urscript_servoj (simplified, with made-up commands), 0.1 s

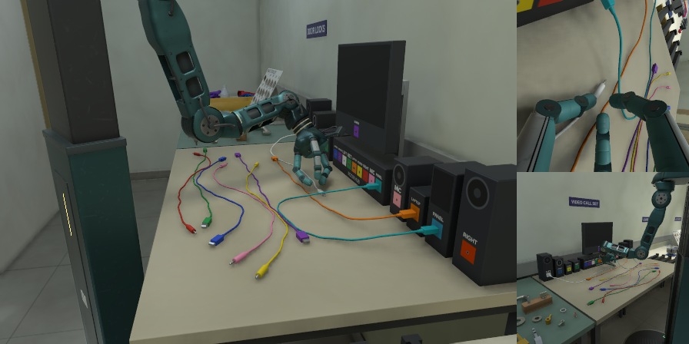R joints 5 9 93 -37 -83 161, 393 -192 885, -44 -63 -64, -89 21 40, 21, tips 0 -19 152, 16 9 152, -17 10 153. Torso joints 735. Base. Camera -306 -849 1210, 58 75 -30, 79 -62 -3
servoj([0.0893, 0.1586, 1.6273, -0.6413, -1.4444, 2.8097])
rq_move(219)
set_thumb([0.000, -0.019, 0.152])
set_index([0.016, 0.009, 0.152])
set_middle([-0.017, 0.010, 0.153])
set_torso([0.735])
set_base([0.000, 0.000, 0.0000])

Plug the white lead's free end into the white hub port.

servoj([0.1714, 0.1145, 1.7784, -0.4779, -1.4519, 2.7328])
set_middle([-0.016, 0.010, 0.153])
set_base([0.000, 0.000, -0.0001])
